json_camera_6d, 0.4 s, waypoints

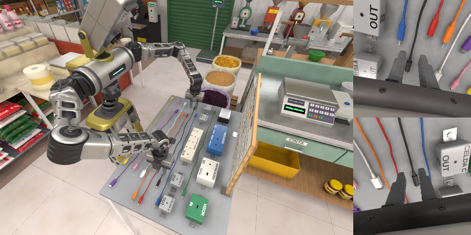R -71 247 750, -3 77 63, 93 25 -27, 24. L 113 -70 1089, 0 70 72, -93 -26 26, 24. Base. Camera 747, 1 -73 -69
{"right": {"position": [-0.071, 0.247, 0.750], "rotation": [0.365, -0.583, 0.726, 0.930, 0.251, -0.267], "gripper": 0.024}, "left": {"position": [0.113, -0.070, 1.089], "rotation": [-0.365, 0.668, -0.648, -0.931, -0.261, 0.256], "gripper": 0.024}, "base": [0.000, 0.000, 0.000]}

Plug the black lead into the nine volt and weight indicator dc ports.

{"right": {"position": [-0.078, 0.256, 0.728], "rotation": [0.293, -0.112, 0.949, 0.933, 0.253, -0.258], "gripper": 0.024}, "left": {"position": [0.123, -0.094, 1.102], "rotation": [-0.312, 0.935, -0.170, -0.931, -0.265, 0.250], "gripper": 0.025}, "base": [0.000, 0.000, 0.000]}
